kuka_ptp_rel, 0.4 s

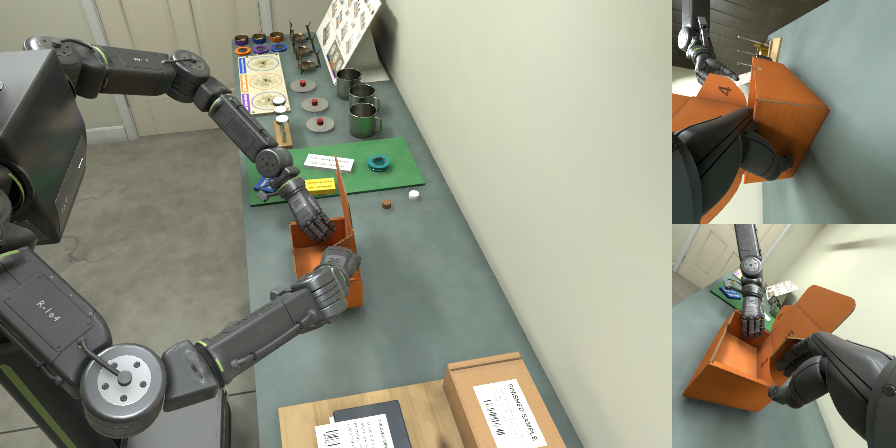R joints 58 46 -70 85 114 -41 -59, 562 -117 136, 14 31 -94, 30 89 34, 21, tips 13 22 104, 17 56 106, 3 56 105, -11 57 103, -23 59 92. L joints 58 43 -93 86 100 -9 -79, 556 104 27, 57 -12 -81, -3 99 -16, 4, tips 10 -33 102, 19 -48 104, 3 -50 104, -11 -51 102, -24 -52 92. Torso joints 831. Base. Camera 493 -759 889, 8 72 -69, 99 -13 -2

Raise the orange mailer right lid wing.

R: PTP_REL {A1 -0.61, A2 5.19, A3 -2.79, A4 9.05, A5 -1.71, A6 4.52, A7 3.87}
R: GRIP(27.4)
R: SET_thumb({thumb_x 0.1, thumb_y -3.5, thumb_z 0.3})
R: SET_index({index_x 1.1, index_y 4.2, index_z -0.5})
R: SET_middle({middle_x 0.0, middle_y 4.6, middle_z 0.0})
R: SET_ring({ring_x 0.0, ring_y 3.6, ring_z 0.0})
R: SET_little({little_x 0.0, little_y 3.0, little_z 0.0})
L: PTP_REL {A1 0.09, A2 0.01, A3 -0.20, A4 0.06, A5 -0.19, A6 0.15, A7 0.25}
L: GRIP(0.0)
L: SET_thumb({thumb_x 1.5, thumb_y -4.9, thumb_z -3.5})
L: SET_index({index_x -0.5, index_y 2.8, index_z -1.5})
L: SET_middle({middle_x 0.5, middle_y 1.5, middle_z -0.4})
L: SET_ring({ring_x 0.7, ring_y 1.1, ring_z -0.4})
